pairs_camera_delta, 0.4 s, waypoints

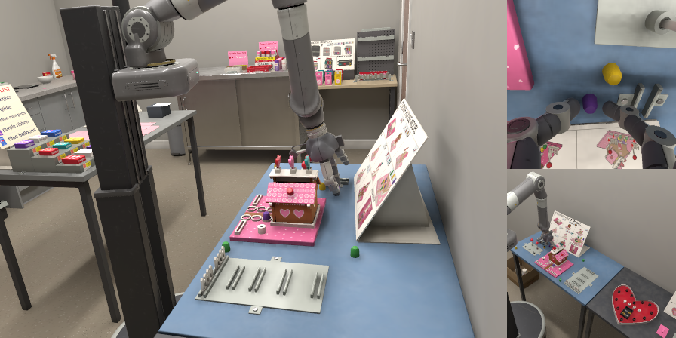R 257 48 1309, 37 87 33, 24 -43 87, 29, tips 0 -27 176, 30 124 157, 0 25 178, -30 124 157. Base. Camera 546, -9 -93 -34

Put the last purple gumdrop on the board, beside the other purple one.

position x=+0 y=+0 z=+0 grip=-9 thumb thumb_x=+0 thumb_y=+5 thumb_z=+0 index index_x=+0 index_y=+0 index_z=+1 middle middle_x=+0 middle_y=-4 middle_z=+0 ring ring_x=+0 ring_y=+0 ring_z=+0 | base forward=+0 left=+0 turn_left=+0.0
